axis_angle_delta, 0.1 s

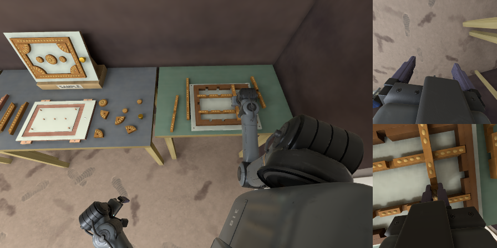R 207 -651 867, 12 -36 -93, -83 -55 10, 17. L 432 168 827, 0 0 -100, 0 -100 0, 94. Base. Head -58 64. Camera 193 -53 1637, 24 -37 -90, -84 -54 0

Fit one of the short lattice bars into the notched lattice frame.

right position: 0.1 0.1 -0.3; rotation: 0.97 -0.08 0.22 1.2; gripper: 0.0
left position: -0.1 0.1 0.0
base: 0.0 0.0 0.0
